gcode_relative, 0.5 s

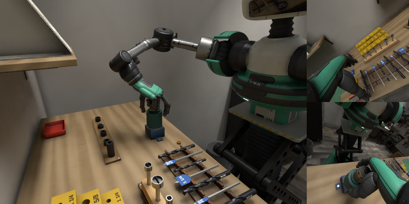R 429 -186 969, -9 -10 -99, -74 67 0, 70, tips 15 4 124, 24 89 126, 7 90 126, -10 40 61, -21 39 55. L 392 324 1102, 0 0 -100, -100 0 0, 96, tips 15 12 123, 21 -106 124, 4 -106 125, -13 -107 122, -28 -104 102. Base. Camera 699 366 1247, -41 -84 -37, -90 45 -2

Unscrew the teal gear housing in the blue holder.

T1 G91 G1 X-0.1 Y-0.3 Z0.3 A-0.3 B-0.1 C-59.1 S66.6
T1 M100 (thumb) 0.0 0.4 1.0
T1 M100 (middle) 0.0 -2.5 0.0
T1 M100 (ring) 0.0 0.0 1.2
T1 M100 (little) -0.4 -0.3 2.1
